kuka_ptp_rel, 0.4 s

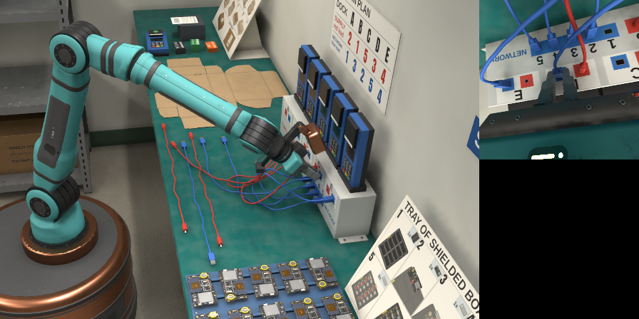R joints 33 13 97 46 35 -64, 822 -385 114, 75 1 -66, -1 100 0, 14. Base. Camera 304 -1656 1098, 19 80 -57, 98 -21 3

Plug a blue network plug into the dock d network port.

PTP_REL {A1 0.00, A2 -0.10, A3 0.12, A4 0.08, A5 -0.12, A6 0.02}
GRIP(28.7)
